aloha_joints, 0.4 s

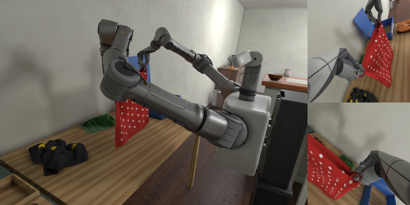R joints 101 59 -59 99 82 -91 57, 685 -170 1230, 0 0 -100, 100 8 0, 0, tips 17 42 135, 26 55 136, 5 51 135, -11 51 131. L joints 104 59 -62 89 104 -77 13, 685 135 1233, 0 0 -100, -70 71 0, 0, tips 19 -50 133, 28 -55 136, 5 -52 136, -11 -52 131. Torso joints 624. Base. Camera -2 921 1426, 45 -84 -31, -87 -50 7
[1.812, 1.027, -1.074, 1.546, 1.819, -1.342, 0.228, 0.00, 0.019, -0.050, 0.133, 0.028, -0.055, 0.136, 0.005, -0.052, 0.136, -0.011, -0.052, 0.131, 1.758, 1.036, -1.022, 1.726, 1.425, -1.593, 0.997, 0.00, 0.017, 0.042, 0.135, 0.026, 0.055, 0.136, 0.005, 0.051, 0.135, -0.011, 0.051, 0.131, 0.624, 0.000, 0.000, 0.000]

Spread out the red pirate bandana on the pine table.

[1.808, 0.994, -1.080, 1.478, 1.793, -1.334, 0.200, 0.00, 0.023, -0.086, 0.110, 0.017, -0.028, 0.122, 0.005, -0.038, 0.128, -0.011, -0.052, 0.131, 1.756, 1.000, -1.034, 1.654, 1.396, -1.573, 0.955, 0.00, 0.023, 0.085, 0.110, 0.018, 0.029, 0.123, 0.005, 0.040, 0.128, -0.011, 0.051, 0.131, 0.625, 0.000, 0.000, 0.000]
